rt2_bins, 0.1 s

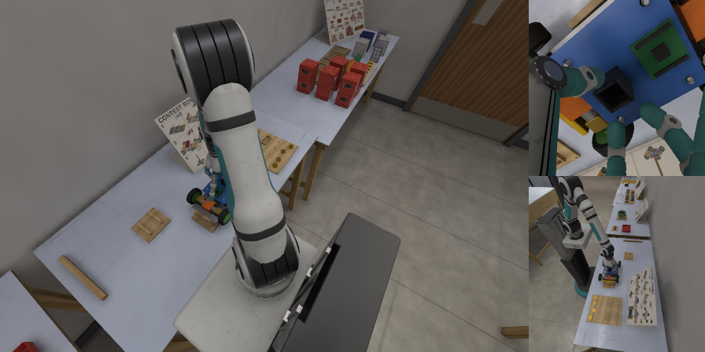R 416 -230 988, -1 2 -100, 100 -2 -1, 46, tips 0 -31 146, 110 -35 132, 18 24 147, -19 25 146, -112 -36 130. Base. Camera -18 124 1735, 32 -49 -81, -83 -55 0

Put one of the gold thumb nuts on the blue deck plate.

0 124 119 133 128 128 130 192 128 130 128 128 128 128 127 126 128 129 127 128 128 128 128 128 128 128
